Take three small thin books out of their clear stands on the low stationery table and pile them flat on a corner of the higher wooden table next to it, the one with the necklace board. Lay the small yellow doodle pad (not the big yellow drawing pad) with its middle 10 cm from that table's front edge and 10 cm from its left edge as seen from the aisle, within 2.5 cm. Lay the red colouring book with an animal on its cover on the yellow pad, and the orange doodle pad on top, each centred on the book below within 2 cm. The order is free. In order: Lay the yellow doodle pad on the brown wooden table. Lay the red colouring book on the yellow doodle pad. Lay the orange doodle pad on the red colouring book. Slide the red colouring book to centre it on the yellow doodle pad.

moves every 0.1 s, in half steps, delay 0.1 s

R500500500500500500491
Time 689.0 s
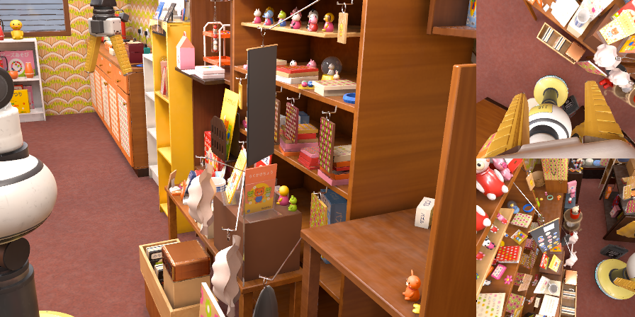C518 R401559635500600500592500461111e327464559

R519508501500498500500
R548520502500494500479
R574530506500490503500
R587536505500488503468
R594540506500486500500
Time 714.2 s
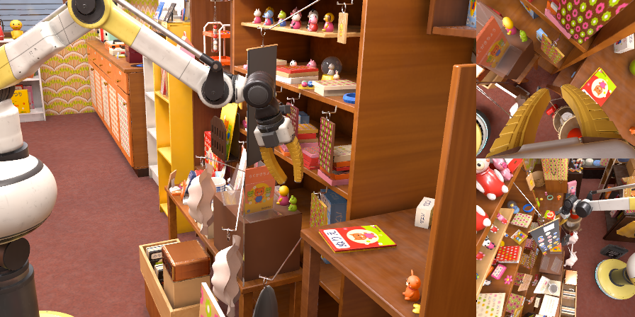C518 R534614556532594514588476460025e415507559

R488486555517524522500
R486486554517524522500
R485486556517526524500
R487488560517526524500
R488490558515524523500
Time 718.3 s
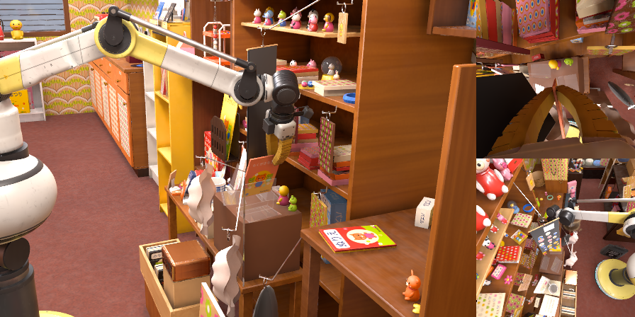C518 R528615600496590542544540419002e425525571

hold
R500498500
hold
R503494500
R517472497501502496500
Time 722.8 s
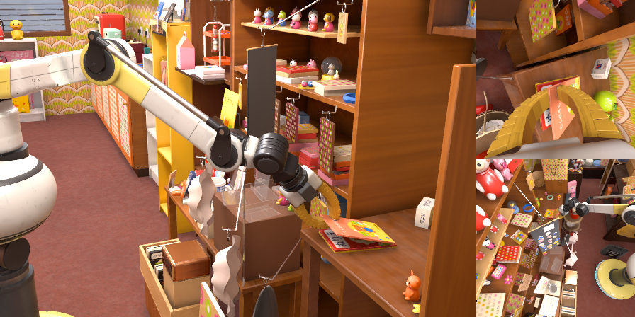C518 R558634532561575525572434523006e425538543

hold
hold
hold
hold
R500502500
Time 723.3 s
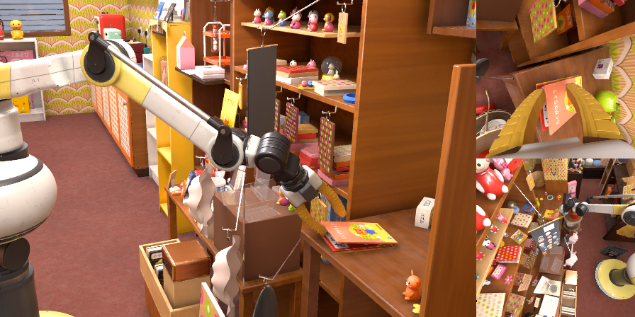C518 R558634532560576525573436523046e425538543

R491502499
R481502496
R475500494
R475496494
R481494496
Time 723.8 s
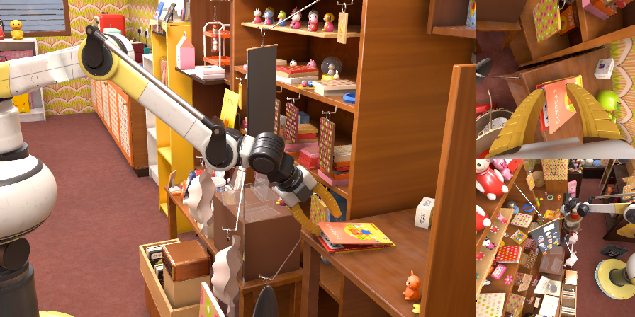C518 R554634531560576525573436523046e424535543

R490494497
hold
hold
R494500498
R485498497
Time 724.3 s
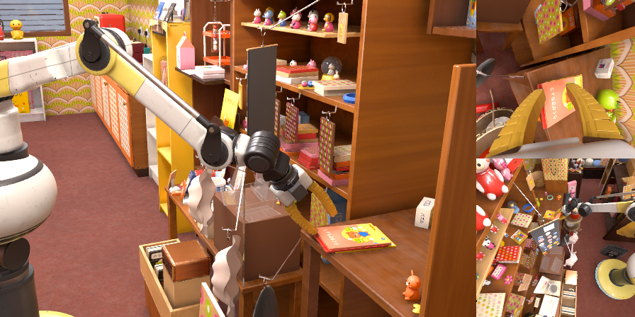C518 R552633531560576525573436523046e423531543

R481498496
R480500493500502500500
R493502483497508500500
R506502467496516499500
R512502462496520499500
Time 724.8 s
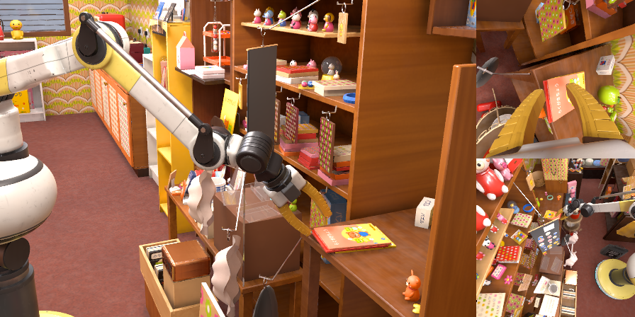C518 R548633528561576521574436521046e422528542

R513502465496520499500
R507500476496514499500
R504500488
hold
hold
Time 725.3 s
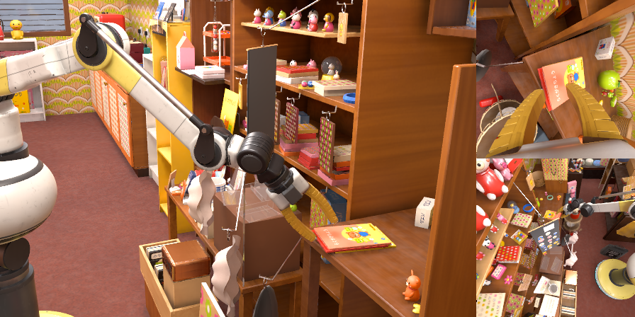C518 R550633521563577512575436514046e422529542

hold
R506510502
R512518504
R518516506
R518504506
R518500503
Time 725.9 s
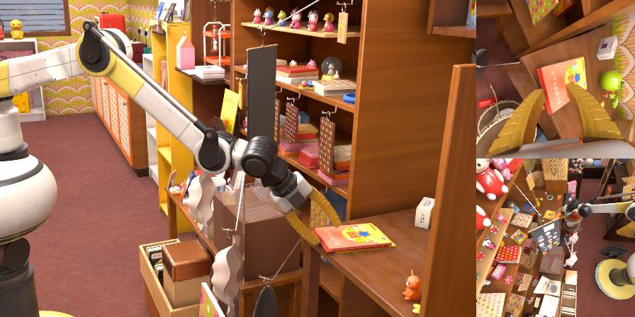C518 R553636522563577512575436514046e423532542

R519500504
R519500504
R515500503
R501494498
R483488496
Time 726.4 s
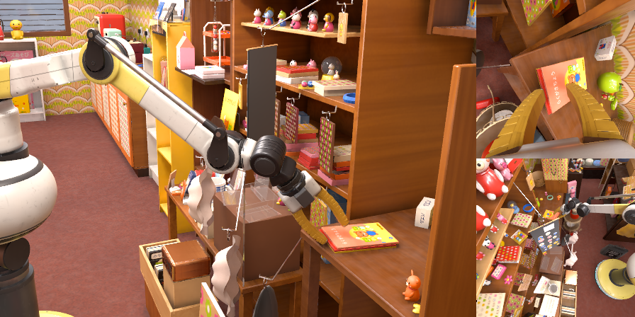C518 R557635523563577512575436514046e424537543

R476478495
R479472495
R487478498
R494488498
hold
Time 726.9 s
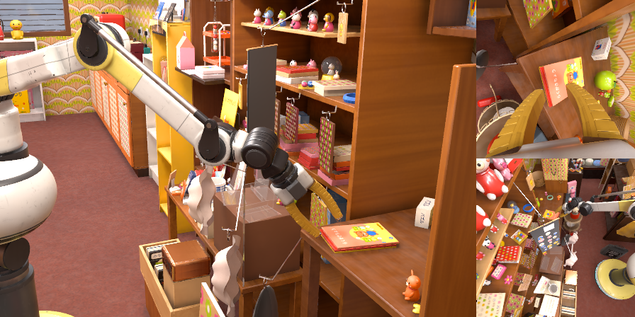C518 R553630522563576512575436514046e422529542

R500500500
hold
hold
R483478493500500500511
R463454486500500500520
R454438482
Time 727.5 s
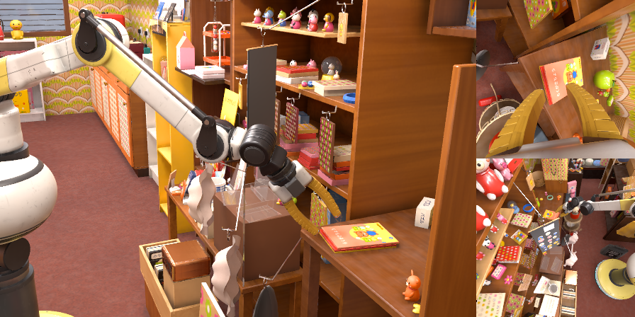C518 R550627521563577512575436514046e421526542

R457438482500500500529
R460440481
R460444484
R474464491
R489484495
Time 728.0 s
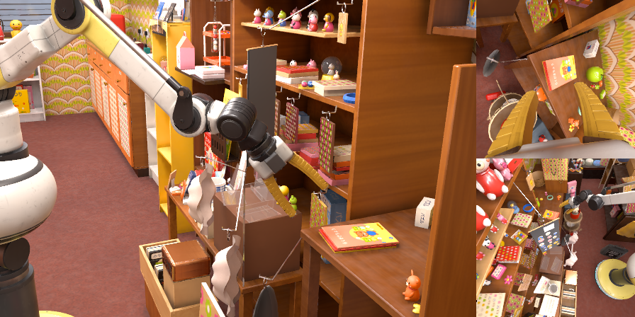C518 R539612517563576512575435514076e412509541

hold
R501498498
hold
R500500500
hold
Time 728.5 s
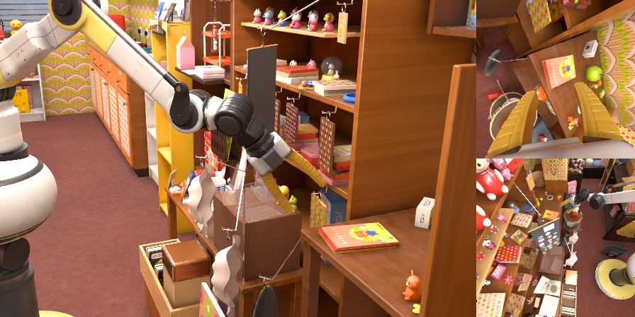C518 R539610516563576512575436514076e411507541

hold
hold
hold
hold
hold
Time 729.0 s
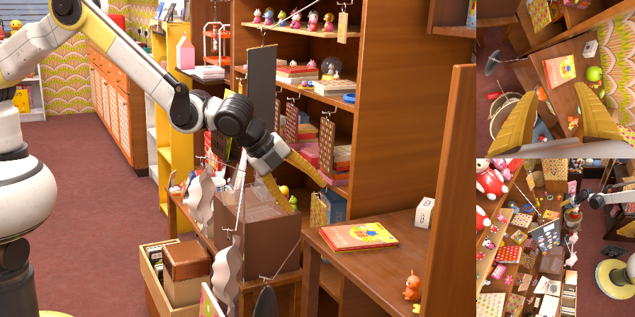C518 R539611516563576512575436514076e411507541

hold
hold
hold
hold
hold
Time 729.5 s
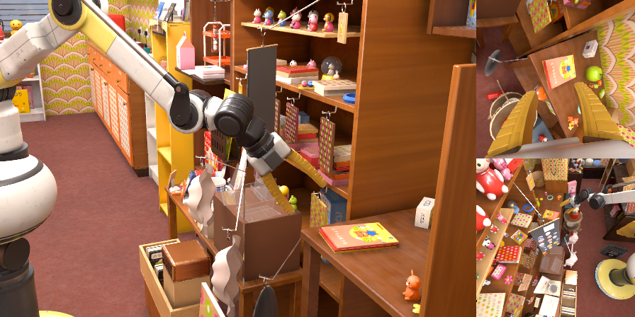C518 R539611516563576512575436514076e411507541

done
